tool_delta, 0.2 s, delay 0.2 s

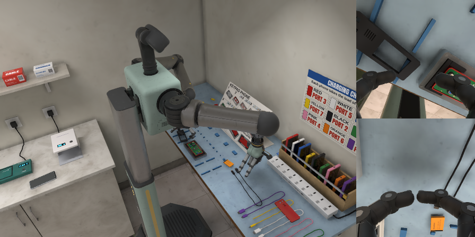R 301 1142 1090, -1 100 0, -77 0 -64, 2, tips 0 -11 129, 23 103 129, 0 9 130, -23 103 129. L -67 1170 1409, 0 100 1, 79 0 -61, 50, tips 0 34 130, 23 -103 129, 0 -33 132, -23 -102 129. Base. Camera 2066, -6 59 81, 99 10 0

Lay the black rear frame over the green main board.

R500500500500500500501t500500500i500500500m500500500r500500500 L513465502500500431501t500500500i500500500m500500500r500500500 B500500500
